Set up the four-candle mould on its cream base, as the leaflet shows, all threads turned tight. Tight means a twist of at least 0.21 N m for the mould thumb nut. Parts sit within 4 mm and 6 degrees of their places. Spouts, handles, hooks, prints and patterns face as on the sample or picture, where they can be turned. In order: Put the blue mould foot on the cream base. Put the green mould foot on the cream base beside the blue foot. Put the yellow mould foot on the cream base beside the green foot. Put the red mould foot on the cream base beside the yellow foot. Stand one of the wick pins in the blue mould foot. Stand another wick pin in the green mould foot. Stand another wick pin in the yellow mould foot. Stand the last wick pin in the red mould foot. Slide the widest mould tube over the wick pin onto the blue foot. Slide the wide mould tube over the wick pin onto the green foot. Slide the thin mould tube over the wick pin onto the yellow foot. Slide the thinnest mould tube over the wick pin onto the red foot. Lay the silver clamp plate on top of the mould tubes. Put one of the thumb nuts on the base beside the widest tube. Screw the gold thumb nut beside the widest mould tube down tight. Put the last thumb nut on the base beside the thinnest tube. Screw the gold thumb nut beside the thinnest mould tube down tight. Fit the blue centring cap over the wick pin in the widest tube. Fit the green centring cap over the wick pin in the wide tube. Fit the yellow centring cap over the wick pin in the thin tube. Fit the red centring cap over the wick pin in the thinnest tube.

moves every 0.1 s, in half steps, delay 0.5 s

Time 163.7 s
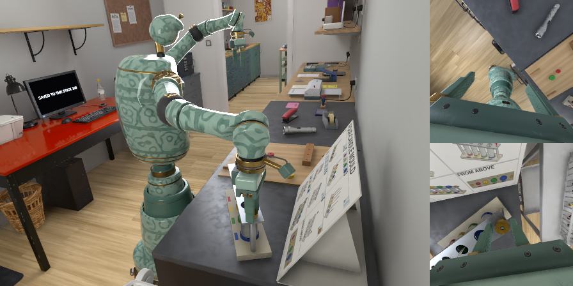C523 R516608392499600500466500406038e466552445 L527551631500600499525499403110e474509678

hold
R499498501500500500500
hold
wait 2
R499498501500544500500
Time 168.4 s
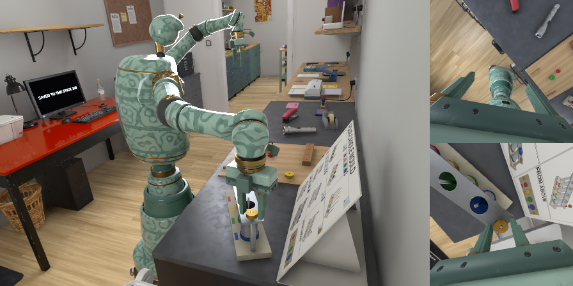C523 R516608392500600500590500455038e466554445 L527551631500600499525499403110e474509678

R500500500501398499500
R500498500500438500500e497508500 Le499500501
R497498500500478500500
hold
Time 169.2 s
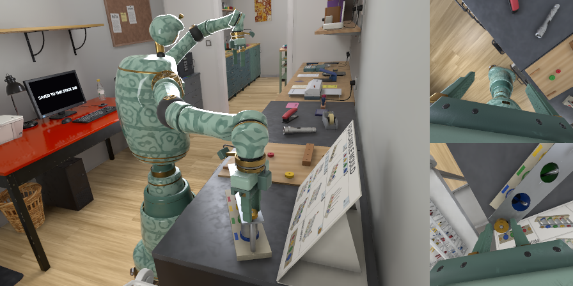C523 R516607392500600500550500586038e466555445 L527551631500600499525499403110e474509678

hold
hold
R500498500500546500500
R500498500497592500500
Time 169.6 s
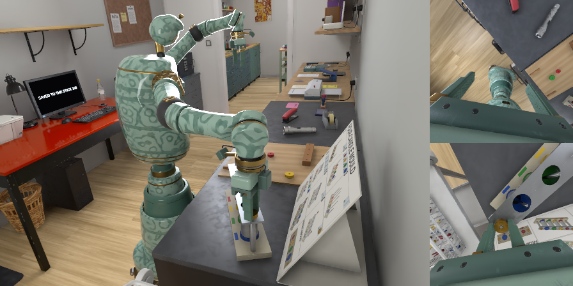C523 R516608392500600500550500587028e466555445 L527551631500600499525499403110e474509678

R500498500497608500500
R500498500497608500500
R500498500497608500500
R500498500497608500500
R500498500497608500500
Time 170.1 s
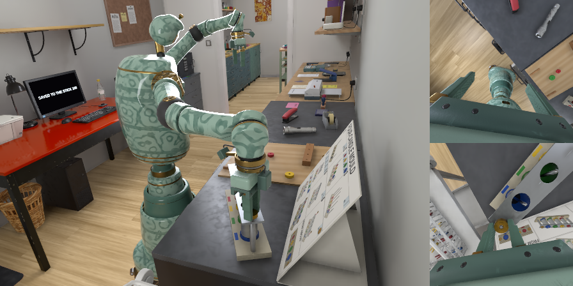C523 R516608392500600500561500579028e466554445 L527551631500600499525499403110e474509678

R499498499497610500500e500502500
R499498499499610499500
R500498500499608499500
R500498500497608500500
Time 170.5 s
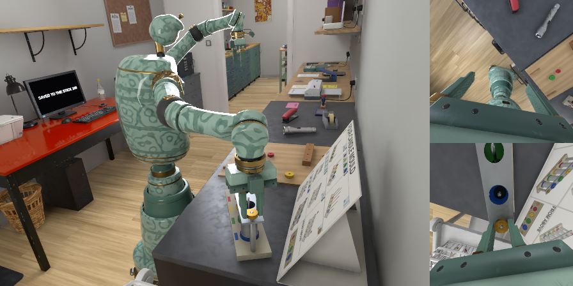C523 R516608392500600500600500500028e466553445 L527551631500600499525499403110e474509678

R500498500497608500500
R500498500497608500500
R499498499497608500500
R499498499497608500500e497502497
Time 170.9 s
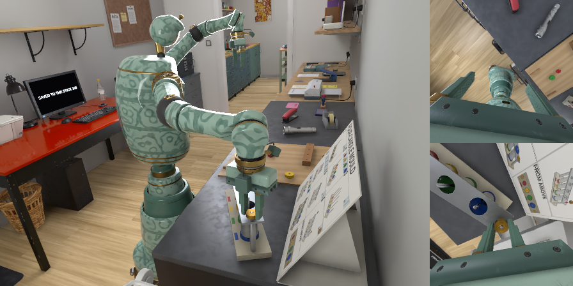C523 R516608392500600500575500434028e466553445 L527551631500600499525499403110e474509678

R499498499496608499500
R500498500496610499500
R500498500497610500500
R500498500497608500500
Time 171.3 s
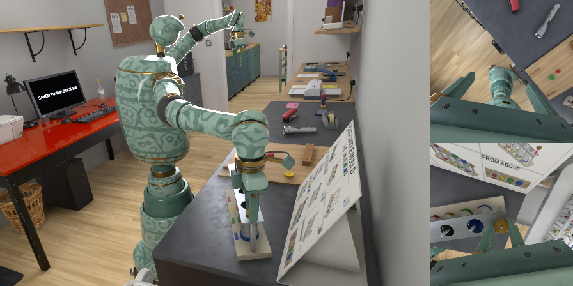C523 R516608392500600500503501400028e466552445 L527551631500600499525499403110e474509678

R500498500497608500500
R499498499497608500500
R499498499497608500500e499502499
R500498500497608500500
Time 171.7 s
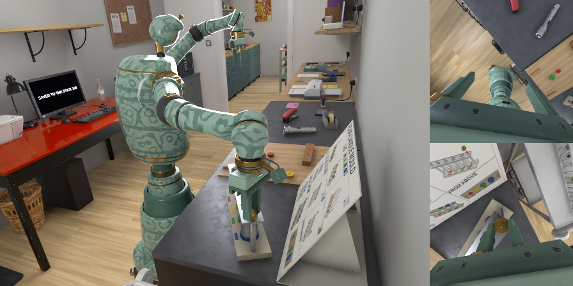C523 R516608392500600500429500430028e466552445 L527551631500600499525499403110e474509678

R500498500497608500500
R500498500497608500500
R500498500499602499510
R500498500499564499500
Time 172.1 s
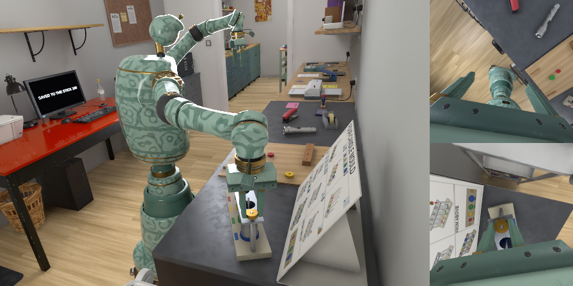C523 R516608392500600500401500515028e466551445 L527551631500600499525499403110e474509678

hold
hold
hold
R499498499500500500500
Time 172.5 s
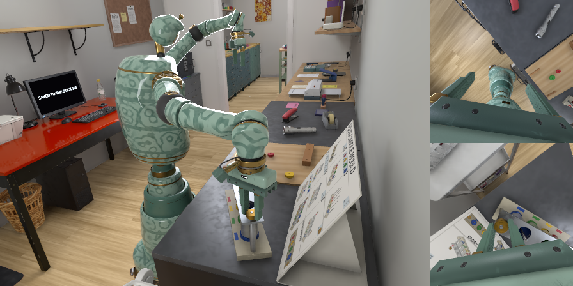C523 R516608392500600500435500576028e466551445 L527551631500600499525499403110e474509678

hold
hold
hold
R499500501500454500500
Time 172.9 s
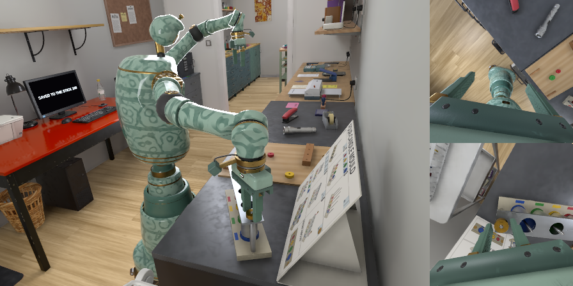C523 R516608392500600500459500591038e466551445 L527551631500600499525499403110e474509678

R499500501500408500500
R500500500501392501500
R500498500501392501500e504510501 Le500498500
R500498500503392500500
R499500501503390500500
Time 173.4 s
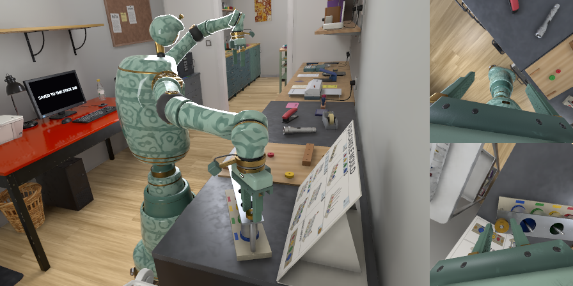C523 R516608392500600500455500589038e466551445 L527551631500600499525499403110e474509678

R499500501501390501500
R500498500501392501500
R500500500501392501500
R497500500503390500500
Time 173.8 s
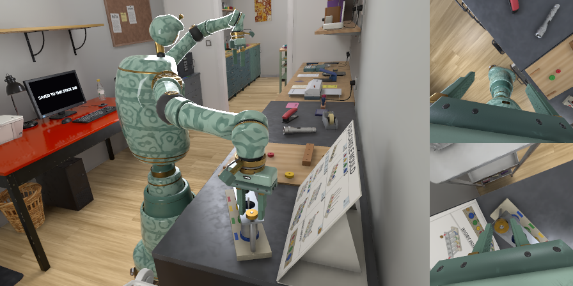C523 R516608392500600500408500539038e466551445 L527551631500600499525499403110e474509678

R497498500503392500500
R500498500500392500500
R500500500500390500500
R497500500501392501500e499508499
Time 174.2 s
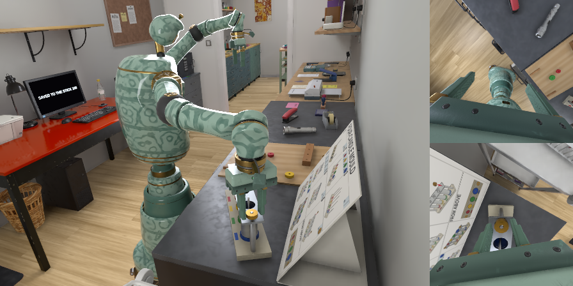C523 R516608392500600500409500459038e466552445 L527551631500600499525499403110e474509678

R500500500501392501500
R500498500503390500500
R500498500503390500500
R499500501500392500500
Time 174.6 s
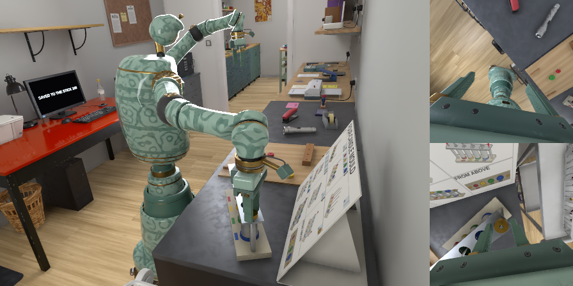C523 R516608392500600500479500402038e466552445 L527551631500600499525499403110e474509678

R499500501500392500500
R500498500503392500500
R500498500503392500500
R500500500500392500500
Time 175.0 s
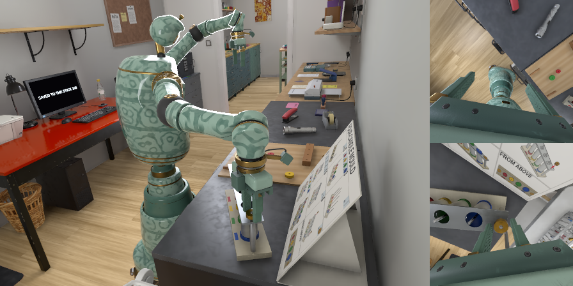C523 R516608392500600500549500413038e466553445 L527551631500600499525499403110e474509678

R497500500500392500500e497510500 Le501500501
R499500501501390501500
R500498500503390500500
R499500499501398501500
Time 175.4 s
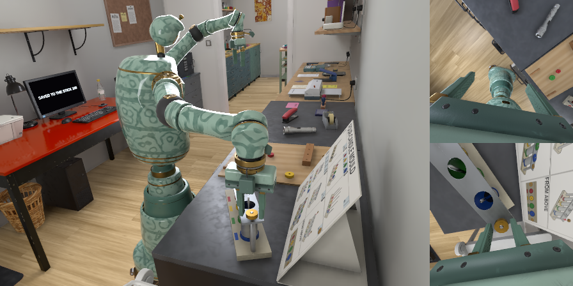C523 R516608392500600500597500476038e466553445 L527551631500600499525499403110e474509678

R500498500500438500500
R499498501500478500500
hold
R500500500500500500462
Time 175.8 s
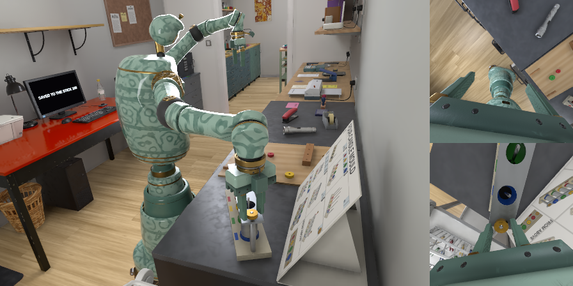C523 R516608392500600500577500564038e466554445 L527551631500600499525499403110e474509678

hold
hold
hold
hold
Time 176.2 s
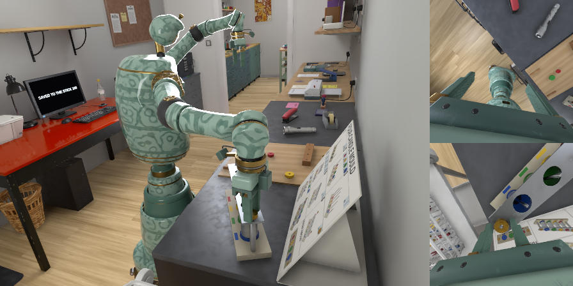C523 R516608392500600500547500588038e466554445 L527551631500600499525499403110e474509678

hold
R500498500499546499500
R500498500499592499500
R500498500499608499500
R500498500497610500500
R500498500497610500500
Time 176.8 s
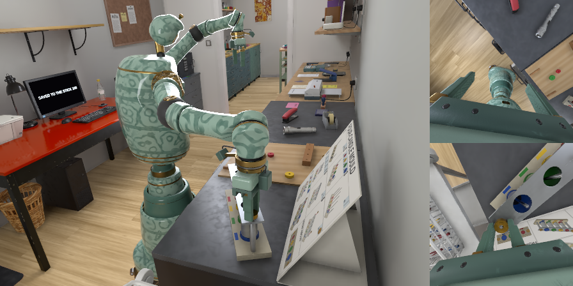C523 R516608392500600500547500588028e466554445 L527551631500600499525499403110e474509678

R500498500497608500500e497502497
R500498500497608500500
R500498500497608500500
R500498500497608500500
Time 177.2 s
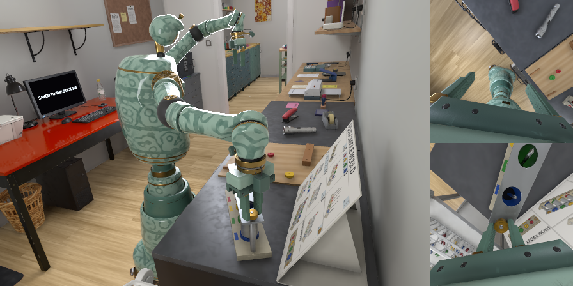C523 R516608392500600500591500541028e466553445 L527551631500600499525499403110e474509678

R500498500497610500500
R500498500499610499500
R500498500499608499500
R500498500497608500500e499502499
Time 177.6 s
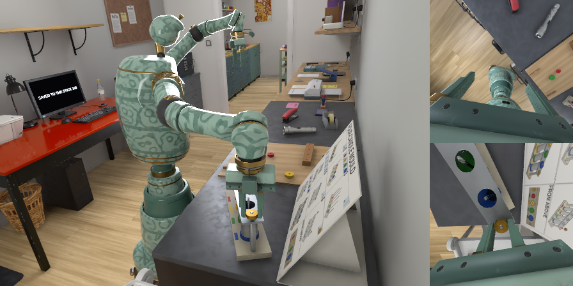C523 R516608392500600500592500461028e466553445 L527551631500600499525499403110e474509678

R500498500497610500500
R500498500497610500500
R500498500496608499500
R499498499496608499500
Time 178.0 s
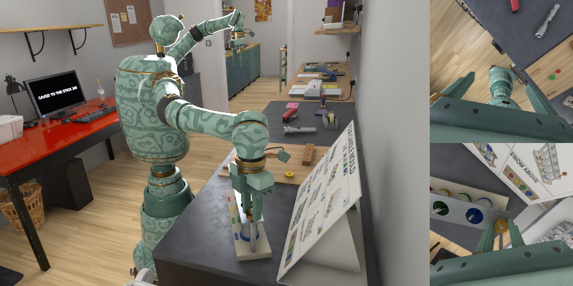C523 R516608392500600500534501406028e466552445 L527551631500600499525499403110e474509678

R499498499497610500500
R500498500497610500500
R500498500497608500500e499504499 Le501500501
R500498500497608500500
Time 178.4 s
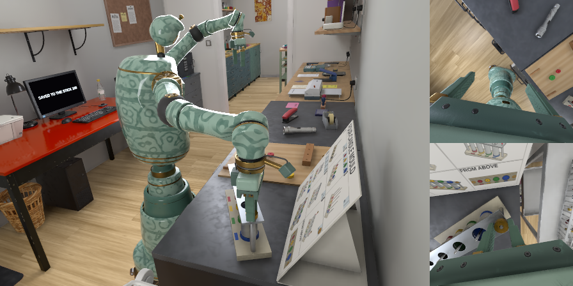C523 R516608392500600501454501411028e466552445 L527551631500600499525499403110e474509678

R500498500497608500500
R499498499497608500500
R499498499497610500500
R499498499497610500500
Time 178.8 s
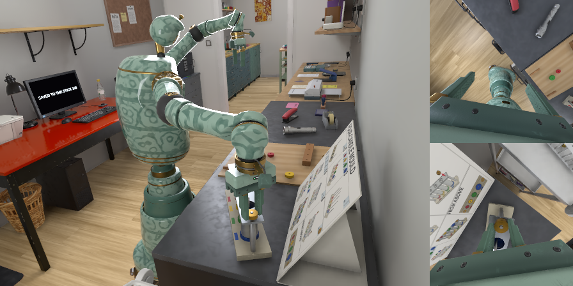C523 R516608392500600501407500464028e466551445 L527551631500600499525499403110e474509678

R499498499497602500510
R500498500499562499500
R500498500499522499500
hold
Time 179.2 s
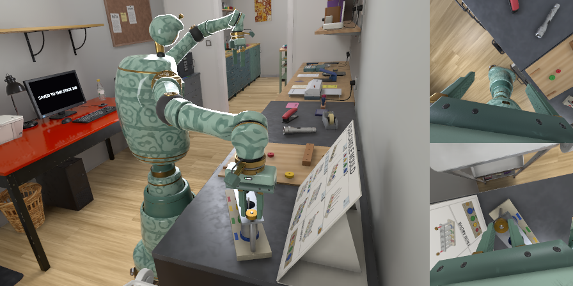C523 R516608392500600500415500552028e466551445 L527551631500600499525499403110e474509678

hold
hold
R500500500501454501500
R500500500501408501500
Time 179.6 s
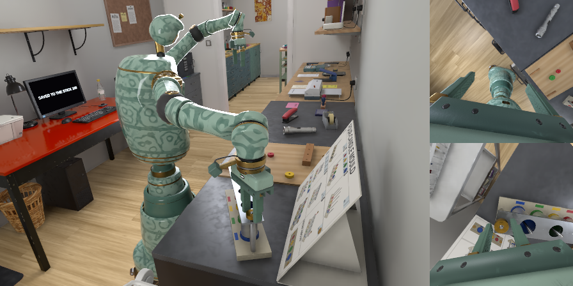C523 R516608392500600500459500591038e466551445 L527551631500600499525499403110e474509678

R500498500500394500500
R497498500501394499500e494506497
R497500500503392500500
R500500500501390501500
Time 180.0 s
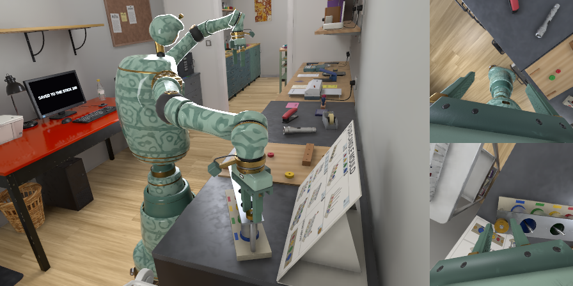C523 R516608392500600500447500585038e466551445 L527551631500600499525499403110e474509678

R500500500501390501500
R499500501501392501500
R499498501501392501500
R497498500501392501500
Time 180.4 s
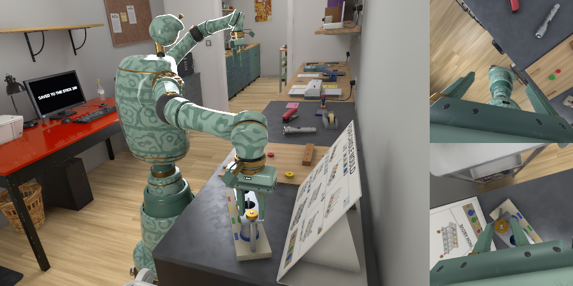C523 R516608392501600500405500530038e465551445 L527551631500600499525499403110e474509678

R500500500503392500500e499508499
R500500500503392500500
R500500500500392500500
R497500500500392500500
